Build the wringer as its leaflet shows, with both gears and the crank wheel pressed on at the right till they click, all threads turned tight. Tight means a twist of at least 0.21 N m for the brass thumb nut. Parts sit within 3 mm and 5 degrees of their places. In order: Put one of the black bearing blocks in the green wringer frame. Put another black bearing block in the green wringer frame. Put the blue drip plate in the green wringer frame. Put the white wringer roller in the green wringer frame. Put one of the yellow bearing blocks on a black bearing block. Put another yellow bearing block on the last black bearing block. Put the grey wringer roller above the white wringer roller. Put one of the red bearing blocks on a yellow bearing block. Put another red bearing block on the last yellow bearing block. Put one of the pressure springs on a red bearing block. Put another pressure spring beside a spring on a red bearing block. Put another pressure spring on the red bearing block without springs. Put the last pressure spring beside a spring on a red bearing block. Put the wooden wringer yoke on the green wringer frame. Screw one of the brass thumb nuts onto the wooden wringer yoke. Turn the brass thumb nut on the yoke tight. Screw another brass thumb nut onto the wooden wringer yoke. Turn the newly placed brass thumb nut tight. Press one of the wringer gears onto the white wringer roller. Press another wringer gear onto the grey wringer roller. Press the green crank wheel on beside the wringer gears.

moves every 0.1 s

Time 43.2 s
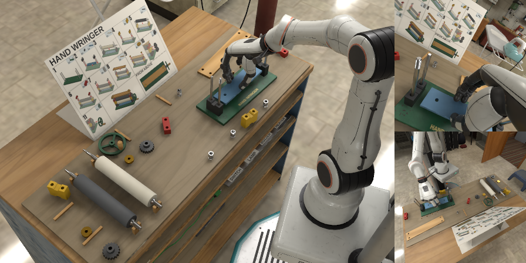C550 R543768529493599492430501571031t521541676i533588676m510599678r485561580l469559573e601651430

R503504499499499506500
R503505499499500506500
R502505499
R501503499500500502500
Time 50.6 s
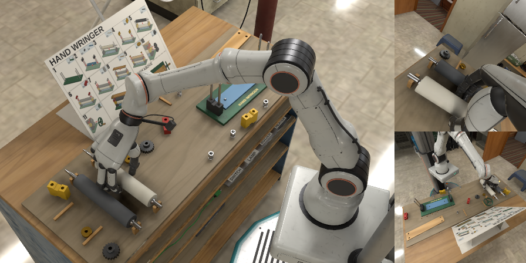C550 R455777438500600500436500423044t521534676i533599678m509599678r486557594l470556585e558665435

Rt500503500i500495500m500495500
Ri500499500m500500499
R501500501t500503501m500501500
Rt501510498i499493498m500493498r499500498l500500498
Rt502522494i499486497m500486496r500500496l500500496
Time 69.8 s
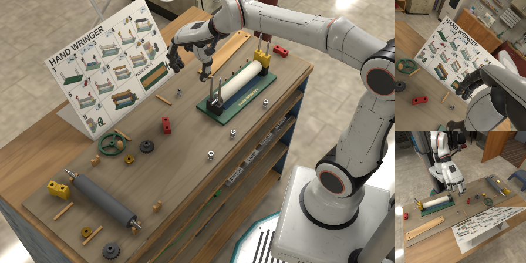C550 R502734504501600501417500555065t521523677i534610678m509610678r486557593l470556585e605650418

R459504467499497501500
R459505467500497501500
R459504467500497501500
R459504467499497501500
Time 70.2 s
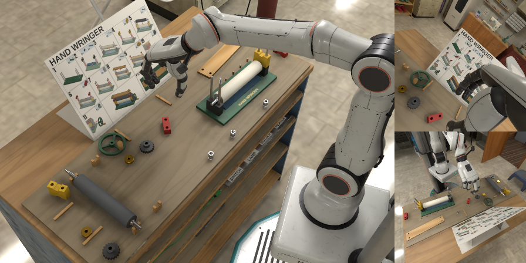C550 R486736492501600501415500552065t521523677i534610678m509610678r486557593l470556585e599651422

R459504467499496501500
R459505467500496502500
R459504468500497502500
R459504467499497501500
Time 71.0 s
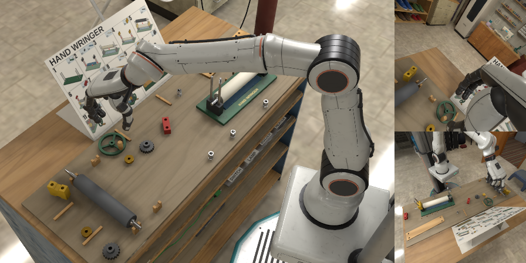C550 R449740463501600501410501544065t521523677i534610678m509610678r486557593l470556585e576655426

R460504468499497502500
R460504468500497501500
R460504468500497501500
R460504468499497501500
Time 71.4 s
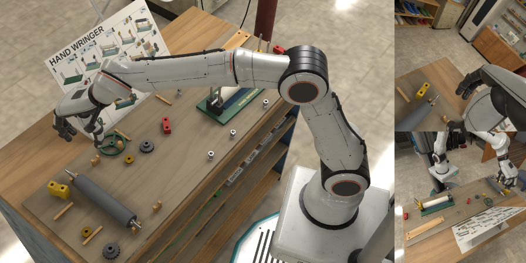C550 R428742447501600501408501539065t521523677i534610678m509610678r486557593l470556585e561662424

R460505468499497502500
R462509470500497502500
R470521477
R480532485500499501500
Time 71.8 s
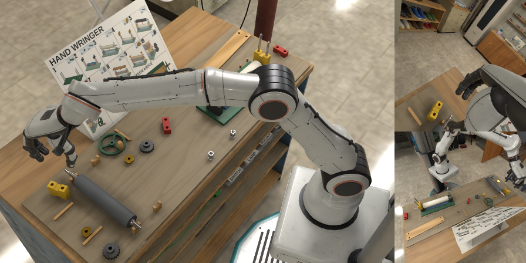C550 R413746435501600501407501536065t521523677i534610678m509610678r486557593l470556585e546672421

R491534494499499501500
R498526499
R502514503
hold
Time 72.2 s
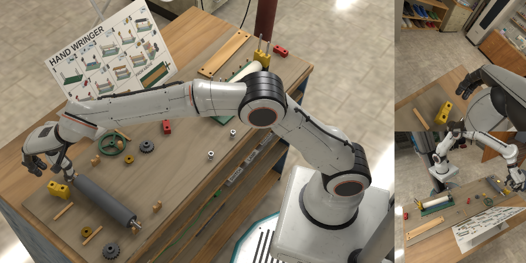C550 R408760432501600500406501535065t521523677i534610678m509610678r486557593l470556585e543675421

R502499501500500501500
hold
R501500500
R500508499
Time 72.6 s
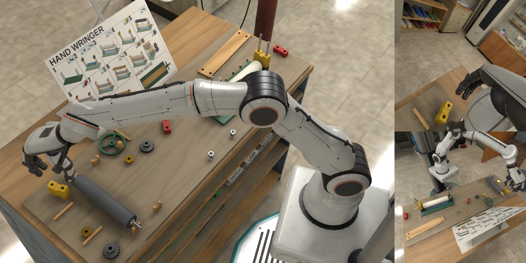C550 R409760432500600501406500535065t521523677i534610678m509610678r486557593l470556585e543675421

R499516496
R499522495
R500521496
R501517498
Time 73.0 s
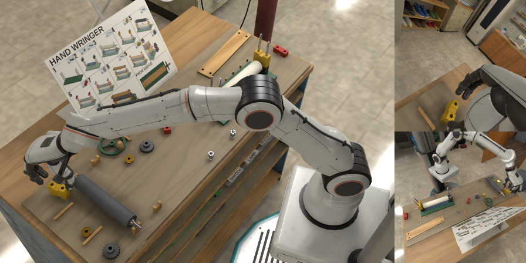C550 R408767430501600501406500535065t521523677i534610678m509610678r486557593l470556585e541677420

R501512499500500501500t500503500i500497500m500497500
R501510500t500505500i500495500m500495500
R501509500t500505500i500495500m500495500
R501506501t500504500i500495500m500495500
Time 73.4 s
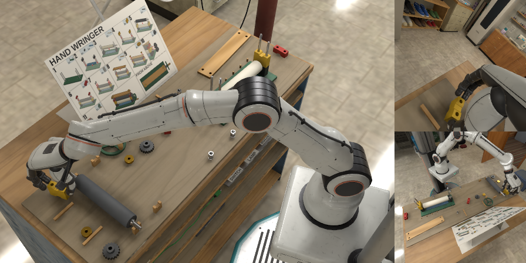C550 R408774429500600501406500535057t522527677i534606678m509605678r486557593l470556585e539678420

Rt500504500i500495500m500495500
Rt500499500i500495500m500495500
Ri500494500m500501500
Rt500510498i499496499m500496498r500500499l500500499
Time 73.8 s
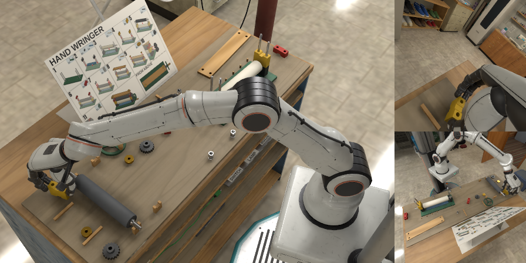C550 R408775430500600501406500535053t522527677i534601678m509602678r486557593l470556585e539678420

Rt501522496i499493498m500492497r500500496l500500496
Rt502531493i498489497m500487496l501500496
Rt502528494r500500496l501501496
R502498501i499486497m499486496r500500496l501501496
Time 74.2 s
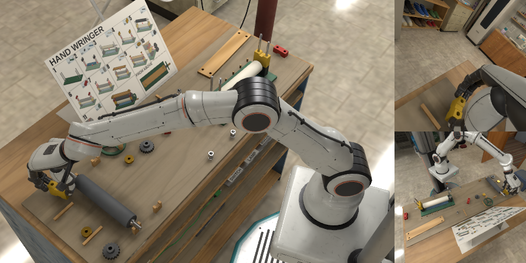C550 R408775430500600501406500535050t522530676i533601678m509602677r486557589l470556581e539678420

R502497501r500500496
R502497501t502527494r500501496l500501497
Rr500501496l500501497
R501499501
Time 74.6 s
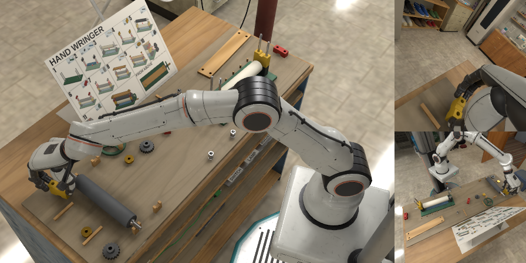C550 R408774430500600501406500535049t522531676i535600678m508602677r486558584l470558576e540678420

Ri498488497r500501496l500501497
R501495501
R501489500
R502479500r499502498l500501498
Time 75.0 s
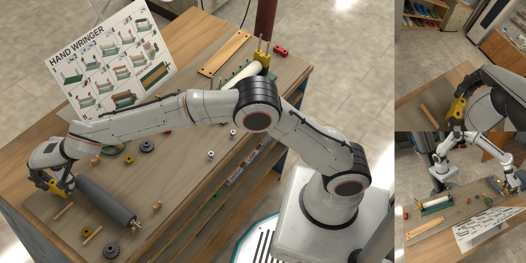C550 R408773430500600501406500535048t522531676i535599678m508602677r486559581l469559573e540678420

R504467501
R513462502500501500500
R529465503500502500500
R541470504500502499500
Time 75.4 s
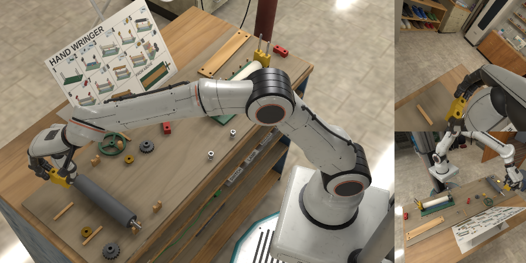C550 R414758430499600501407499536048t522531676i535599678m508602677r486560579l469560572e548670420

R546472506500502499500
R547476509500503499500
R547479513500503499500
R546481519500503498500
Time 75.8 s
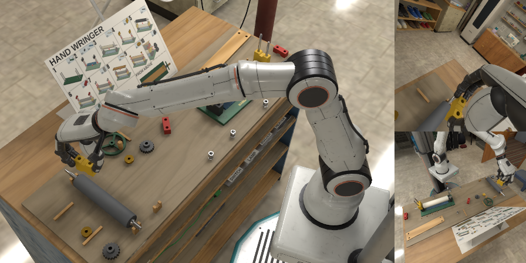C550 R434747434498600501408498540048t523531676i535599677m508602677r486560579l469559572e568658420

R544484525500503498500
R542487530500504498500t500526494i497489498m501486496r500501500
R542488533500504498500
R541488535500504498500
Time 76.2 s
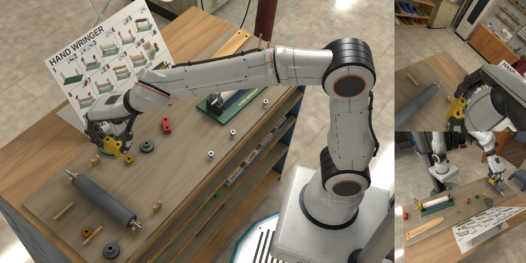C550 R453741446499600501411498545046t523532676i534596677m508602678r486561579l469559572e585653421

R540490535500504498500
R540490536500504498500t499523494i500499499m500482494
R539490535500504498500
R540489535500504498500
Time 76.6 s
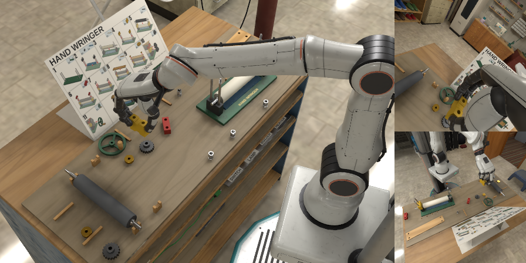C550 R470737461499600500413500550042t523535676i533592676m508604678r486561579l469559572e599651420

R540489535501504499500
R540489536501504499500
R539490535500504498500
R539490536500504498500t498522494i499499500m500480493
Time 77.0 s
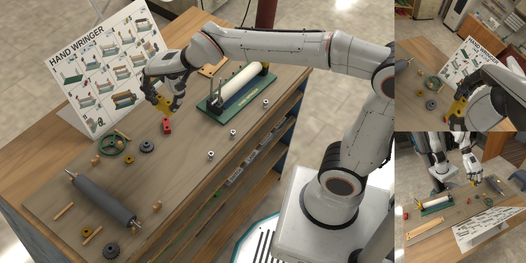C550 R485733474499600500416500554042t523535676i533592676m508605678r486561579l469559572e609651416

R539490535501504499500
R539490535501505499500
R539490535501504499500
R539490535501504498500
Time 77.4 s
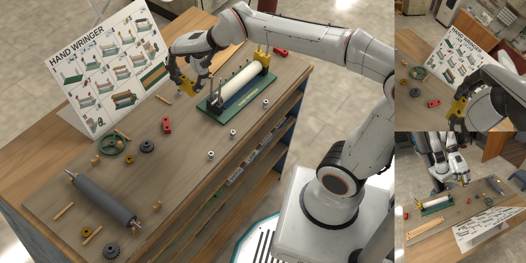C550 R505728490499600500420499560042t523535676i533592676m508605678r486561579l469559572e615651410

R540490536500504498500
R536492533500504498500t497522494
R532495529501504499500
R523502521501503499500
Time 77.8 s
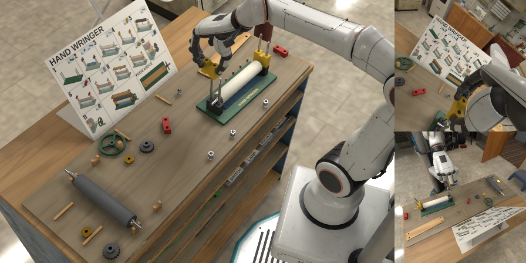C550 R519725503500600500423500564042t522535676i533592676m508605678r486561579l469559572e614652407

R512511511
R504513504
hold
hold
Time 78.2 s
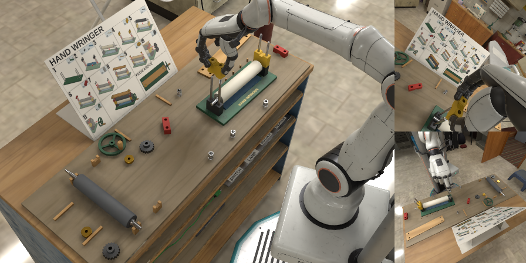C550 R524729507501600500424501565042t521535676i533592676m508605678r486561579l469559572e613652407

hold
hold
hold
R500500500i500500501m500479493
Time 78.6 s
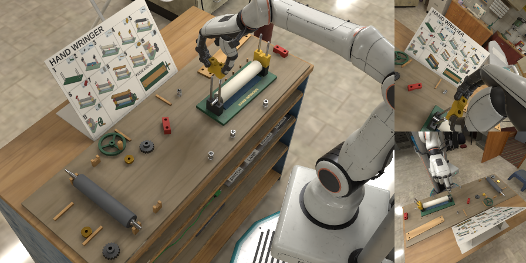C550 R524729507501600500424501566042t521535676i533592676m508605678r486561579l469559572e613652407

R500501500
hold
hold
hold
R501498498501497501500
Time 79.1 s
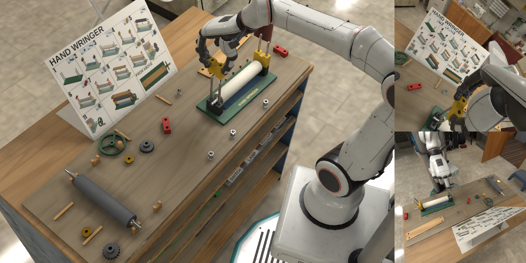C550 R524729507501600500424501566042t521535676i533592677m508605678r486561579l469559572e613652407

R502497497502494503500
R502499497502495503500
R501503498501497502500
hold
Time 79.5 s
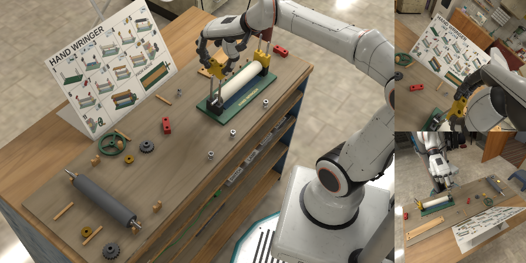C550 R524729506498600503420497560042t521535676i533592677m508605678r486561579l469559572e614652405

hold
hold
R501503500
R502506500499500500500
